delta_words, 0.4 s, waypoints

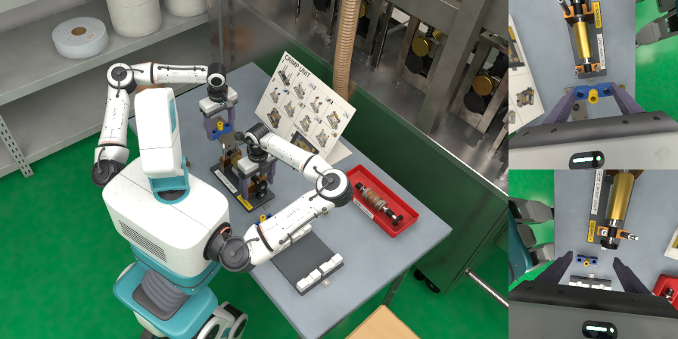R 16 1270 969, 0 100 0, 80 0 60, 100. L -117 1229 1198, 0 100 0, -80 0 -60, 84. Base. Camera 1422, 0 77 64, 100 0 0

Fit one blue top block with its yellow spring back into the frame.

R right 18 down 63 near 50 tipaway 0 L right 34 up 13 near 26 tipaway 0 close 10 B500500500
